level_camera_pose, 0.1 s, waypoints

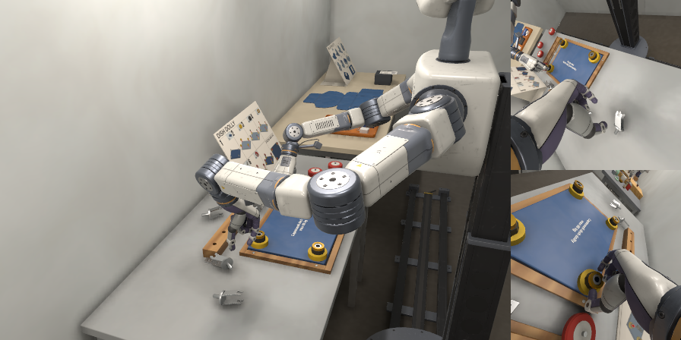R 91 797 1424, 0 100 0, -38 0 -92, 26, tips 16 19 106, 16 76 108, 6 44 71, -10 41 62, -22 40 56. L -62 663 929, -19 97 -16, -71 -25 -66, 28, tips 15 -17 124, 15 -76 125, 6 -44 74, -10 -40 66, -21 -39 59. Base. Camera 847, -2 44 90, 100 4 0
R523699606500600500462500408026t500500500i500500500m500500500r500500500l500500500 L484666482481597484429475434028t500500500i500500500m500500500r500500500l500500500 B500500500

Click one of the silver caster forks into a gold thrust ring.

R523694606500600499461499408026i500501500m500500503r500500503l500500503 L484666482481597484429475434029i500501500
